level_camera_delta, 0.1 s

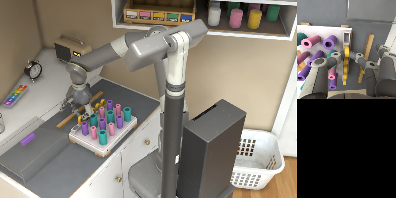R -309 1063 1206, -7 100 3, -84 -8 54, 9, tips 0 -16 175, 30 95 176, 0 16 177, -30 95 176. Base. Camera 1986, 1 62 78, 100 -1 0

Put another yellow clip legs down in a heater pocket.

R500502500500500500491t500507498i500500500m500490496r500500500 B500500500
